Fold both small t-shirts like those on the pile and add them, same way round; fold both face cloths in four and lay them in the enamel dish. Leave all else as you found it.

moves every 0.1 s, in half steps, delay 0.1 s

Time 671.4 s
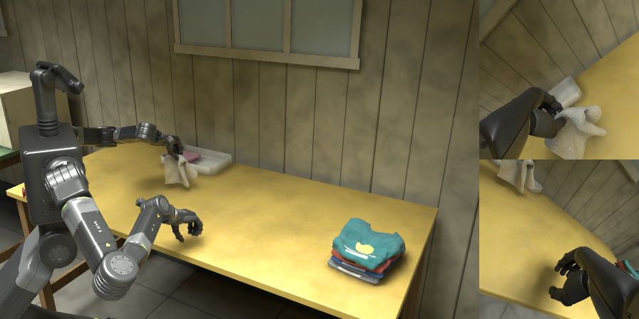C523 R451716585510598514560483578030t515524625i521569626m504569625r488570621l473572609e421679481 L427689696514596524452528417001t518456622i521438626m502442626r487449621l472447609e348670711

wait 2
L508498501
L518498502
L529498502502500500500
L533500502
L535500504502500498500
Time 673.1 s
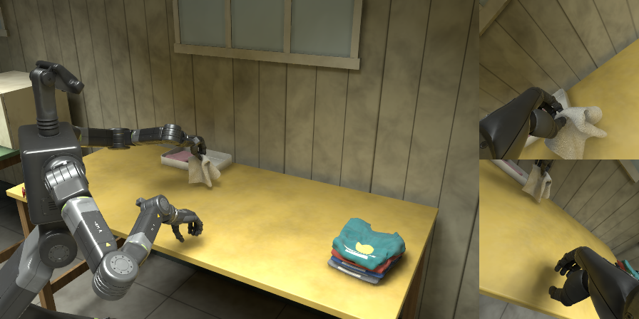C523 R451716585510598514560483578030t515524625i521569626m504569625r488570621l473572609e421679481 L455691700515595527453531417001t518456622i521438626m502442626r487449621l472447609e367670702

L527530505
L509536495e503512494
L494536485e496514499
L483530478
L478524473498500500500
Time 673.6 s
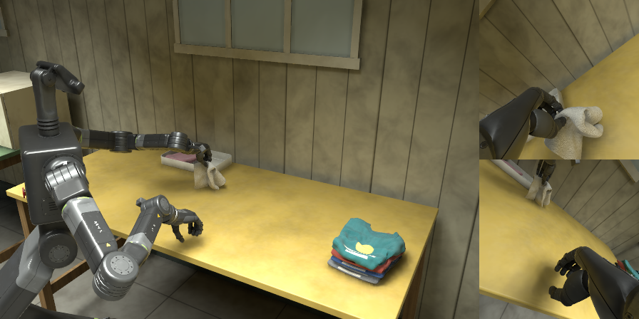C523 R451716585510598514560483578030t515524625i521569626m504569625r488570621l473572609e421679481 L457700698515595527453531417001t518456622i521438626m502442626r487449621l472447609e368673700

L478520473496500501500
L481520474
L483518480498500500500
L486518482498500502500
L486516486498500502500
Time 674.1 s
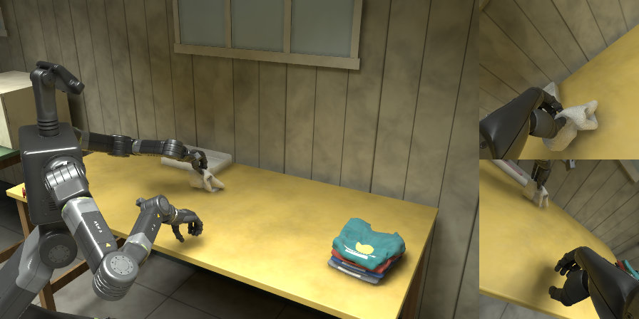C523 R451716585510598514560483578030t515524625i521569626m504569625r488570621l473572609e422679481 L453705692515596525453529417001t518456622i521438626m502442626r487449621l472447609e366677699

L488514487
L493508493498500500500
hold
hold
hold
L496502497
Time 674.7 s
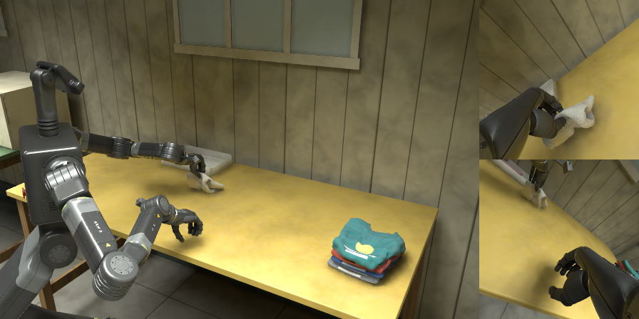C523 R451716585510598514560483578030t515524625i521569626m504569625r488570621l473572609e421679481 L452708690514596524453528416001t518456622i521438626m502443626r487449621l472447609e365678699

L493506493
L491512489
L490514487498500500500
L488516485
L488518485498500502500
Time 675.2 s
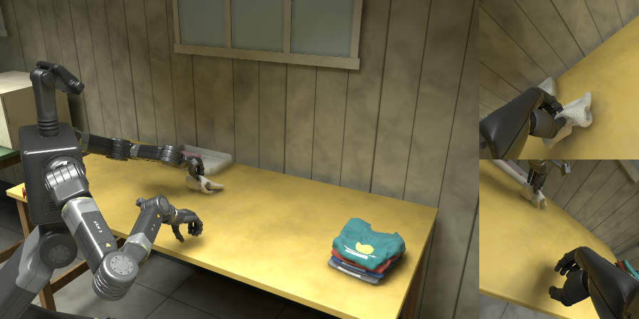C523 R451716585510598514560483578030t515524625i521569626m504569625r488570621l473572609e421679481 L450711687514596523453527416001t518457622i521438626m502443626r487449621l472447609e365680698

L488520483
L488520483
L488520485498500500500e496506499
L488520487
R498498500 L491518489498500500500
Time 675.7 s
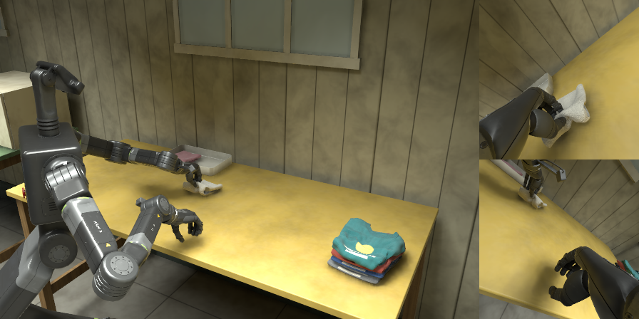C523 R451716585510598514560483578030t515524625i521569626m504569625r488570621l473572609e421679481 L447716683513597522452526416001t518457622i521438626m502443626r487449621l472447609e364683697

L491518491
L493516491498500502500
L493514493
L496506497t502474486i499522491m502511495r500498500l500499500
L498498500t499493497i499511497m502504498r500495500l500495500
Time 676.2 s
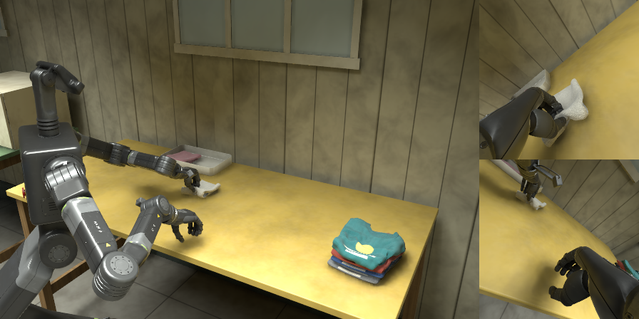C523 R451716585510598514560483578030t515524625i521569626m504569625r488570621l473572609e421679481 L446720681512597521452525416002t518457622i522438626m502442626r487449621l472447609e363685696

Lt497508501i499503499m502498499r500491500l500493500
L500494502t496508502m501499499r500494500l500494500
Lt496512502i499499499m501494500r500492500l500493500
L498494502t497507501i499500499m500496500r500497500l500496500
L498494500t498511500i499494500m500493500r500493500l500492500
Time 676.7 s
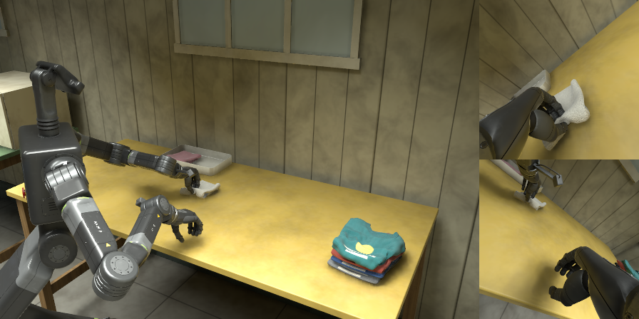C523 R451716585510598514560483578030t515524625i521569626m504569625r488570621l473572609e421679481 L446719681512597521452524416017t514470625i521438625m504437625r487438621l472437609e363685696

L498492502t500501500i500498500m500499500r500498500l500497500
L498486502t501504499i500493500m500495500r500494500l500493500
L498476502498500500500m500496500r500495500
L499468504
L499464508496500501500
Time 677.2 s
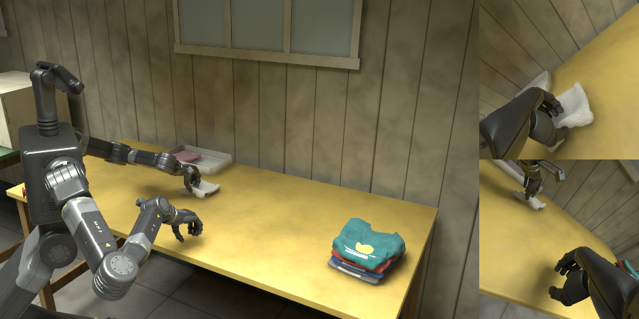C523 R451716585510598514560483578030t515524625i521569626m504569625r488570621l473572609e421679481 L446715682512597521452524416030t515475624i521431625m504431625r487431621l472429609e364683696

L498464512496500502500
L500464514496500502500
L502466518496500502500e502476512
L503468524494500503500
L504470530494500503500
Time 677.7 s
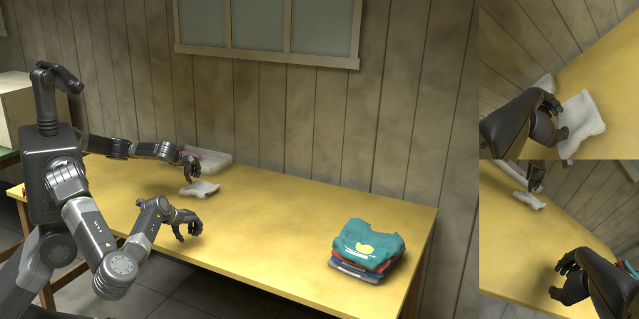C523 R451716585510598514560483578030t515524625i521569626m504569625r488570621l473572609e421679481 L446706686510598517451520415030t515476624i521431625m504431625r487430621l472429609e364678699

L504476534494500503500
L507478535
L509482535496500502500
L506486533
L506488528496500501500
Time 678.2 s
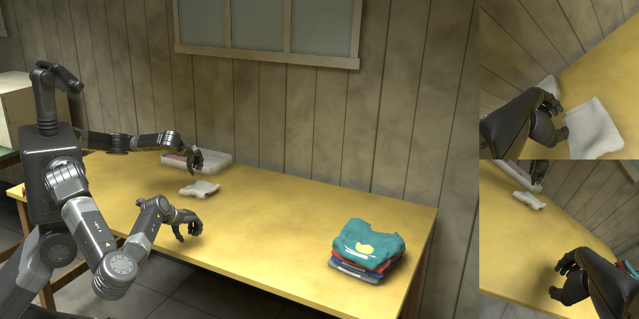C523 R451716585510598514560483578030t515524625i521569626m504569625r488570621l473572609e421679481 L448702694507599513451515414030t515476624i521431625m504431625r487430621l472429609e363675702

L502492518
hold
hold
hold
L502502502496502502500t500506500i500494500m500494500r500494500l500493500
L509504505491504505500t500507500i500493500m500493500r500493500
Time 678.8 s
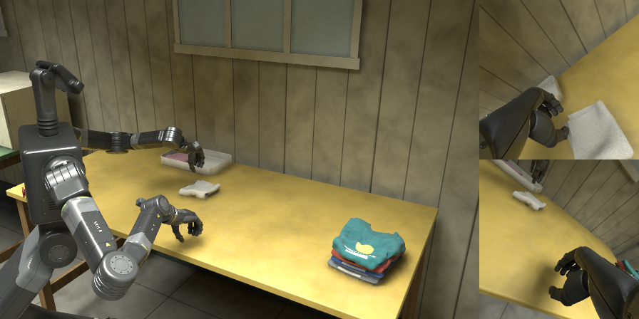C523 R451716585510598514560483578030t515524625i521569626m504569625r488570621l473572609e421679481 L449701696507599511450513414033t515477624i521429625m504430625r487429621l472427610e363674702

L513506508487504508500
L515508510485504510500
L515512510483506510500
L515514510483506510500
L515516508483506510500
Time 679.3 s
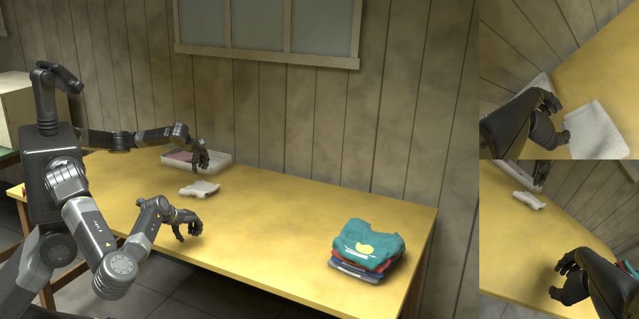C523 R451716585510598514560483578030t515524625i521569626m504569625r488570621l473572609e421679481 L453704698498600498446497416044t515482624i521424625m504424625r487423621l472422609e366673701

L515518508483504510500
L515520508483504510500
L515524508483504510500
L513526506485504510500
L511526505487502508500
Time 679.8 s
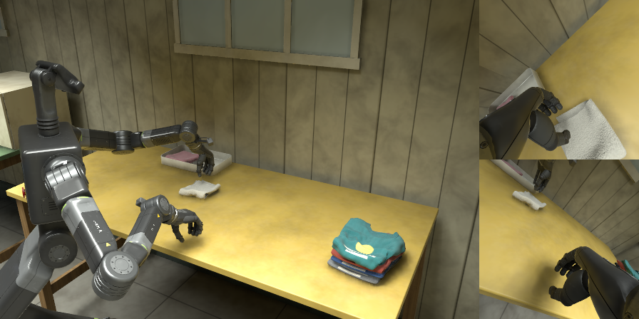C523 R451716585510598514560483578030t515524625i521569626m504569625r488570621l473572609e421679481 L457711699488598483444479420044t515483624i521424625m504424625r487423621l472422609e371672698

L509526505489502507500
L508528503489502505500
L506528501491502505500
L504526501493500505500
L502522502495500505500
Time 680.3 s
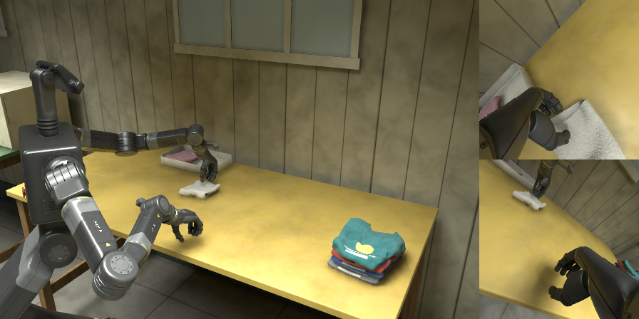C523 R451716585510598514560483578030t515524625i521569626m504569625r488570621l473572609e421679481 L459718700482595474445468423044t515483624i521424625m504424625r487423621l472422609e375673694

L500518502496500502500
L500510500
hold
L498498500500500500500
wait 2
L493498505
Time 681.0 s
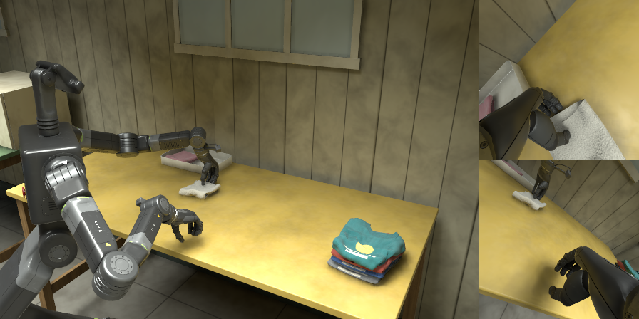C523 R451716585510598514560483578030t515524625i521569626m504569625r488570621l473572609e421679481 L459721700480594472445466424044t515483624i521424625m504424625r487423621l472422609e376673693

L487500510498500500500
L483500512
L485500510e490496513
L489500507
L491498505498500502500
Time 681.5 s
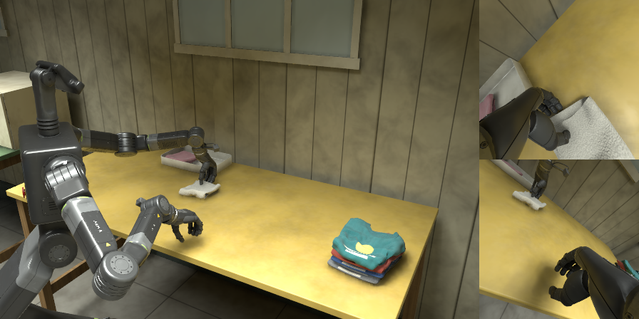C523 R451716585510598514560483578030t515524625i521569626m504569625r488570621l473572609e421679481 L457721702480594472445465424044t515483624i521424625m504424625r487423621l472422609e373673695

L492498501
L494498497500500500500
L493498493
L491498491
L491498493
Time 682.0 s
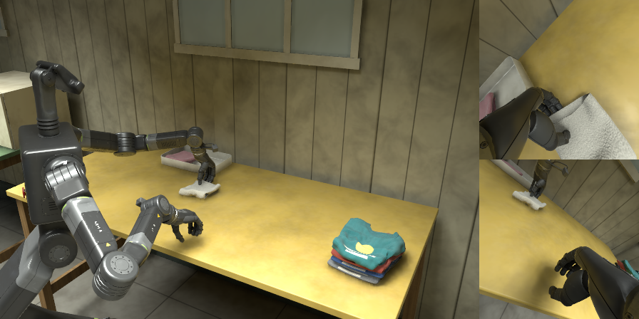C523 R451716585510598514560483578030t515524625i521569626m504569625r488570621l473572609e421679481 L455721701479594471445465424044t515483624i521424625m504424625r487423621l472422609e372674696

L493498493
L493496493
L493494493
L495492495
L496490497
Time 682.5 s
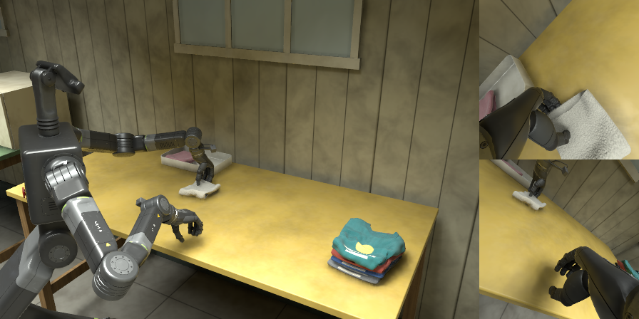C523 R451716585510598514560483578030t515524625i521569626m504569625r488570621l473572609e421679481 L454721699479594471445465424044t515483624i521424625m504424625r487423621l472422609e371674696

L498486498
L498484498
hold
hold
hold
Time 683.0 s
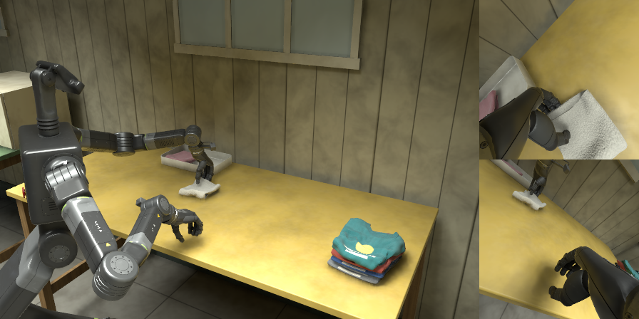C523 R451716585510598514560483578030t515524625i521569626m504569625r488570621l473572609e421679481 L454719699479594471445465424044t515483624i521424625m504424625r487423621l472422609e371674697

L498496500
L498492500
L498490500
L498488500
L498490500
L498492500
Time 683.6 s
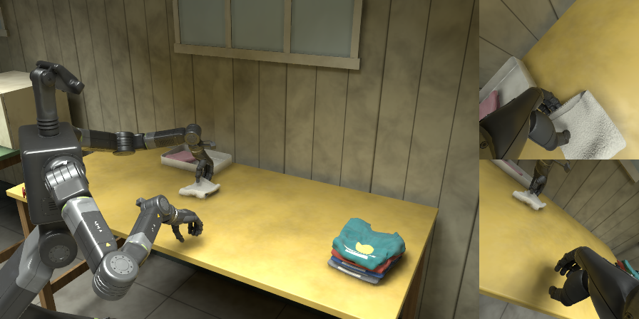C523 R451716585510598514560483578030t515524625i521569626m504569625r488570621l473572609e421679481 L454717699479594471445465424044t515483624i521424625m504424625r487423621l472422609e371673697

hold
L498496500
hold
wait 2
L496500499504500498500
L496502497509500493500r500502500l500501500
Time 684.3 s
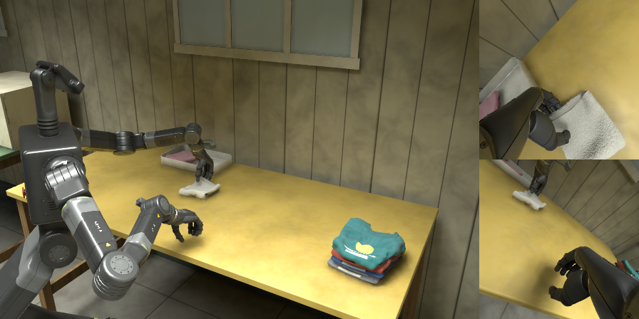C523 R451716585510598514560483578030t515524625i521569626m504569625r488570621l473572609e421679481 L454716699480594471445465424044t515483624i521424625m504424625r487423621l472422609e371673697

L496504497513500490500t501495500i500502500m500501500r500506500l500505500
L496506497515500488500t500498500m500502500r500502500l500501500
L493506495517500488500t501495500i500502500r500504500l500504500
L493508495517500488500t501487498i500507499m500504499r500503500l500503500
L496504497515500490500t500498500i500503500m500503500r500501500l500502500
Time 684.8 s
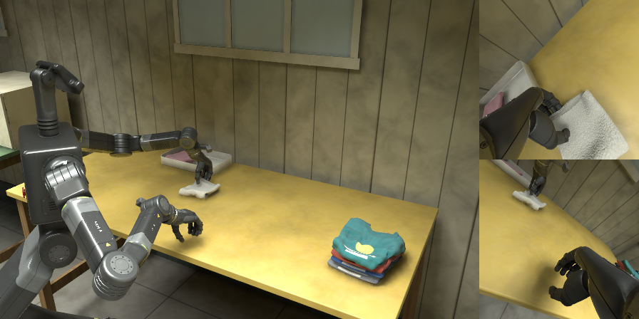C523 R451716585510598514560483578030t515524625i521569626m504569625r488570621l473572609e421679481 L453718698488598483443480421038t515478624i521426625m504426625r487428621l472426609e366677699

L496504497511500493500t500493499i500505500m500503500r500503500l501504500
L498502498507500495500t499503501i500500501r500501500l501502500
L500500500504500498500t500499500i500501500r500504500l500504500
L500498502t501487497i500508498m500505499r500504500l500503500
Lt500498501i500505500m500505500l500503500
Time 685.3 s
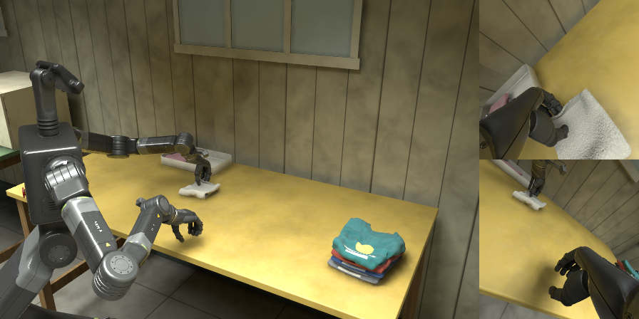C523 R451716585510598514560483578030t515524625i521569626m504569625r488570621l473572609e421679481 L453719698493599491442489419028t515473624i521431625m504429625r487432621l472430610e365678699

L498500502502500498500r500502500
Lt499502501m500500501r500503500l500503500
L498500502t501485496i500507498m500504499r500505500l500504500
L500498502t500497500i501504500m500505500l500504500
L500498502
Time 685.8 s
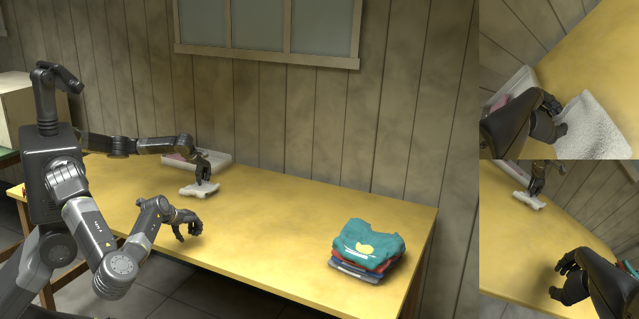C523 R451716585510598514560483578030t515524625i521569626m504569625r488570621l473572609e421679481 L453720699494599492442490419010t516462622i521439624m504435625r487438621l472435610e364678699

L500498502t500501500m500501500r500503500l500503500
L500498502502500498500t502482494i499509497m500504498r500503500l500504500
Lt504468485i499517493m500508496r500503500
Lt505467481i499519491m500510496
L498500502t504469482i499520492r500502500l500502500
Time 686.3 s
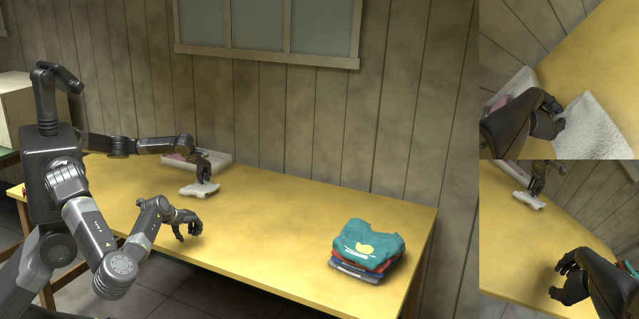C523 R451716585510598514560483578030t515524625i521569626m504569625r488570621l473572609e421679481 L454720699495600492442491419001t516457622i521441625m504441623r487442621l472440610e364678699

L498500502502500500500t504470482i498520491m501508497
Lt504470482i497521491m501508497r500502500
L500498500t504470482i497522491m501509497r500502500l500502500
hold
Lt503470482m500510496r500502500
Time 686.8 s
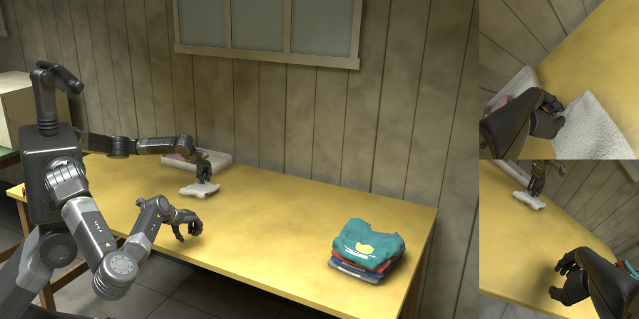C523 R451716585510598514560483578030t515524625i521569626m504569625r488570621l473572609e421679481 L454720700495600493442492419000t518453621i528443625m505442624r487445621l472443610e364678699

L498498500m500511495l500502500
Lt503470482r500502500
hold
Lm500511495
Lm500512495
Lt502470481i490519491
Li490520491r500501500l501501500
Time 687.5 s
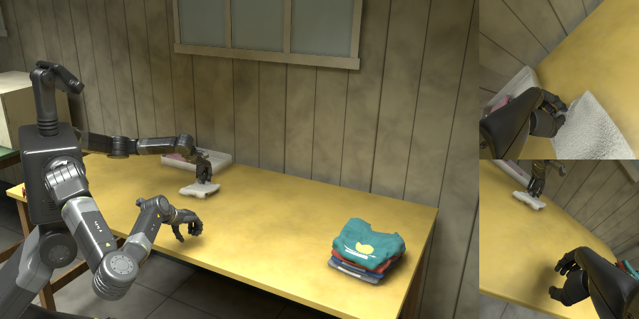C523 R451716585510598514560483578030t515524625i521569626m504569625r488570621l473572609e421679481 L454720700495600493442492419000t519453621i530444625m503442625r487447621l472445610e364678699

hold
L498494500i493522490
L498488498i501526488
L496482499
L496478499
